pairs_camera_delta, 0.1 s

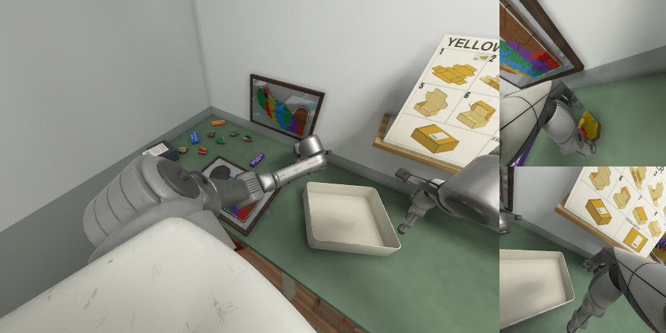R 404 115 456, 0 68 73, 77 -47 44, 104, tips 9 -10 133, 25 112 135, 7 113 135, -11 113 131. L 266 -27 957, 0 68 74, 1 74 -68, 48, tips 11 -7 134, 16 -95 136, 7 -47 80, -11 -43 71. Base. Head 50 47. Camera 719, 0 -68 -73

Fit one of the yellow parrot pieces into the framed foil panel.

R: position x=+0 y=+0 z=+0 | L: position x=+1 y=+8 z=+8 rotation rx=+0.0 ry=+0.0 rz=-0.1 grip=-2 thumb thumb_x=+0 thumb_y=-3 thumb_z=+0 index index_x=+0 index_y=+3 index_z=+0 middle middle_x=+0 middle_y=+0 middle_z=+0 ring ring_x=+0 ring_y=+0 ring_z=-1 | base forward=+0 left=+0 turn_left=+0.0
